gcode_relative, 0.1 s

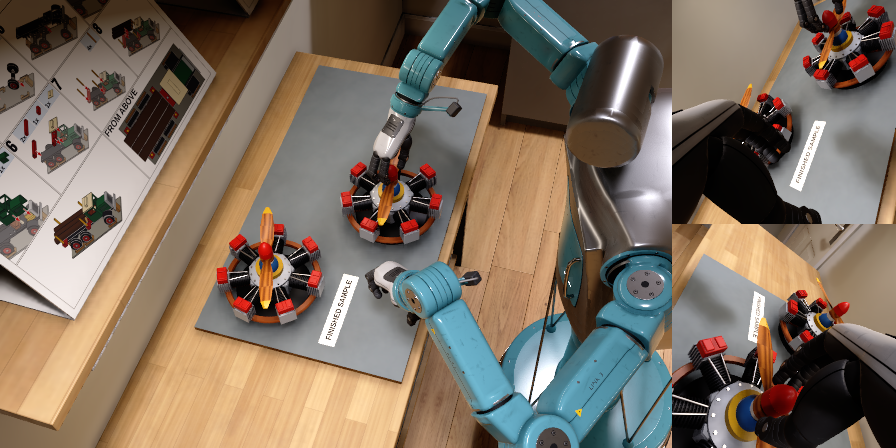R 500 -146 162, -1 0 -100, 67 74 -1, 35, tips 15 22 124, 21 72 126, 4 72 125. L 496 201 215, 0 1 -100, -62 78 1, 63, tips 15 -8 124, 21 -86 125, 4 -86 126. Base. Camera 491 908 1427, 8 -59 -81, -100 -3 -7

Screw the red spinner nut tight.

T1 G91 G1 X0.3 Y-0.6 Z0.0 A0.0 B0.1 C9.7 S35.1
T2 G91 G1 X0.0 Y0.0 Z0.0 A0.0 B0.0 C0.0 S63.0
